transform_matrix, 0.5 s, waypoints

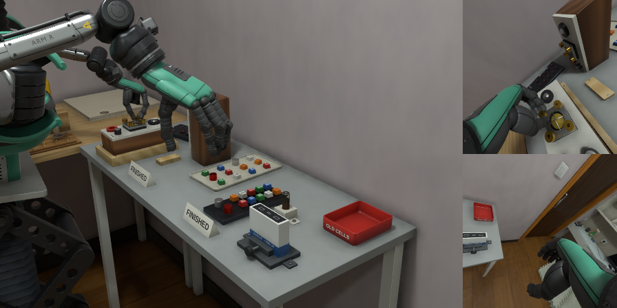R 261 -478 343, 1 -1 -100, 77 -63 1, 60, tips 15 9 124, 21 84 125, 4 84 125, -12 85 122, -27 87 109. L 437 386 117, -1 0 -100, -99 -10 1, 8, tips 16 -35 124, 24 -59 125, 6 -59 125, -10 -41 58, -21 -40 52. Base. Camera -43 -1186 645, 43 82 -39, 88 -47 -3
right matrix: 0.632 0.775 0.008 0.261 0.775 -0.632 -0.014 -0.478 -0.006 0.015 -1.000 0.343; gripper: 0.060; thumb: 0.015 0.009 0.124; index: 0.021 0.084 0.125; middle: 0.004 0.084 0.125; ring: -0.012 0.085 0.122; little: -0.027 0.087 0.109
left matrix: 0.104 -0.995 -0.013 0.437 -0.995 -0.104 -0.003 0.386 0.001 0.013 -1.000 0.117; gripper: 0.008; thumb: 0.016 -0.035 0.124; index: 0.024 -0.059 0.125; middle: 0.006 -0.059 0.125; ring: -0.010 -0.041 0.058; little: -0.021 -0.040 0.052
base: 0.000 0.000 0.000

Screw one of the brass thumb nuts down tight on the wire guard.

right matrix: 0.632 0.775 0.007 0.261 0.775 -0.632 -0.014 -0.480 -0.006 0.014 -1.000 0.344; index: 0.021 0.085 0.126; middle: 0.004 0.085 0.125
left matrix: -0.616 -0.788 -0.012 0.439 -0.788 0.616 -0.010 0.386 0.015 0.004 -1.000 0.117; gripper: 0.000; thumb: 0.014 -0.048 0.119; index: 0.023 -0.052 0.123; middle: 0.006 -0.052 0.122; ring: -0.010 -0.041 0.057; little: -0.021 -0.041 0.051
